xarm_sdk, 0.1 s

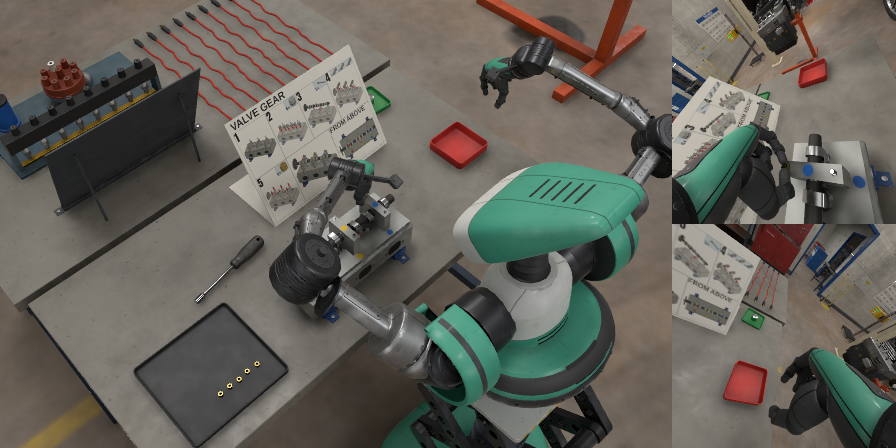R 472 -400 252, -1 0 -100, 97 -26 -1, 22, tips 15 21 124, 16 72 125, 6 44 74, -10 40 66, -21 39 60. L 503 -5 154, -1 1 -100, -59 81 1, 0, tips 17 -35 106, 20 -56 108, 7 -45 63, -10 -42 57, -22 -41 52. Base. Camera -257 697 1404, 47 -38 -80, -65 -76 -2
right.set_servo_cartesian([472.0, -399.5, 251.8, -179.6, 0.2, 75.1])
right.set_gripper_position(198)
right.move_thumb(15.2, 20.7, 124.3)
right.move_index(15.6, 72.4, 125.1)
right.move_middle(6.1, 43.7, 74.0)
right.move_ring(-9.6, 39.8, 66.3)
right.move_little(-20.8, 39.1, 60.0)
left.set_servo_cartesian([503.0, -5.1, 153.8, 179.4, -0.4, -144.2])
left.set_gripper_position(1)
left.move_thumb(17.1, -35.0, 105.9)
left.move_index(20.5, -55.6, 107.9)
left.move_middle(6.8, -44.6, 63.2)
left.move_ring(-9.9, -41.8, 56.6)
left.move_little(-21.8, -41.0, 51.5)
base.move(0.0, 0.0, 0.0)

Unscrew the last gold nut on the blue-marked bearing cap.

right.set_servo_cartesian([471.7, -400.3, 251.4, -179.7, 0.1, 75.1])
right.move_thumb(15.2, 20.8, 124.3)
right.move_index(15.6, 72.5, 125.1)
right.move_ring(-9.7, 39.7, 66.2)
right.move_little(-20.6, 39.1, 60.1)
left.set_servo_cartesian([501.0, -6.1, 154.4, 179.8, 0.0, -123.2])
left.set_gripper_position(4)
left.move_thumb(18.5, -41.6, 102.7)
left.move_index(20.7, -48.6, 103.8)
left.move_middle(6.8, -44.7, 63.2)
left.move_ring(-10.0, -41.6, 56.6)
left.move_little(-21.4, -41.0, 51.6)
base.move(0.0, -0.1, 0.0)
